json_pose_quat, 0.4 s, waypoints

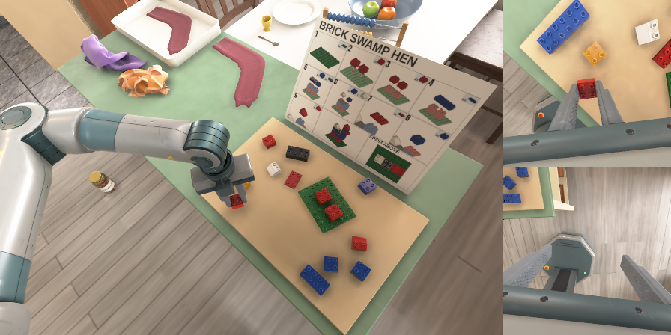R 449 -140 1128, 0 0 -100, 0 -100 0, 128. L 487 425 879, 0 -1 -100, 93 -38 0, 31. Camera 444 119 1532, 17 47 -86, 82 -56 -15
{"right": {"position": [0.449, -0.140, 1.128], "rotation": [0.001, 1.000, 0.000, -0.001], "gripper": 0.128}, "left": {"position": [0.487, 0.425, 0.879], "rotation": [0.003, 0.830, 0.558, -0.001], "gripper": 0.031}}

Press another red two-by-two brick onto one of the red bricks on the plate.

{"right": {"position": [0.450, -0.141, 1.127], "rotation": [0.000, 1.000, 0.000, -0.001]}, "left": {"position": [0.611, 0.309, 0.899], "rotation": [-0.001, 0.787, 0.617, -0.001], "gripper": 0.000}}
